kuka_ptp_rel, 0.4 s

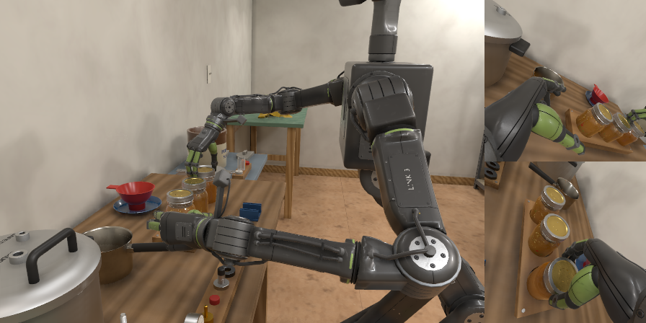R joints 70 43 -76 95 81 -55 -11, 517 -112 133, 1 -2 -100, 50 86 -1, 72, tips 15 3 125, 24 90 126, 6 89 126, -11 43 56, -22 42 51. L joints -17 47 11 108 108 -35 17, 443 287 154, 25 -92 -30, -96 -27 1, 96, tips 15 11 123, 24 -104 125, 6 -105 125, -10 -40 66, -22 -39 59. Torso joints 428. Base. Camera 166 1009 500, 19 -94 -27, -98 -20 1

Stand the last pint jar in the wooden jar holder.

R: GRIP(89.4)
R: SET_thumb({thumb_x -0.1, thumb_y -7.2, thumb_z -0.2})
R: SET_index({index_x 0.1, index_y 6.0, index_z 0.2})
R: SET_middle({middle_x 0.0, middle_y 7.9, middle_z 0.1})
R: SET_ring({ring_x 0.3, ring_y -2.2, ring_z 8.1})
R: SET_little({little_x 0.4, little_y -1.9, little_z 4.2})
